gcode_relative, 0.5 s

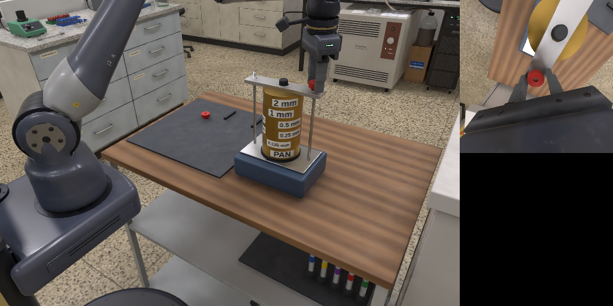R 533 -348 299, 0 1 -100, 73 69 0, 39. Base. Camera -217 -654 628, 66 51 -55, 58 -81 -4

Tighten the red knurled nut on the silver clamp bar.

G91 G1 X0.4 Y-0.1 Z-0.4 A-0.1 B-0.7 C62.6 S39.0
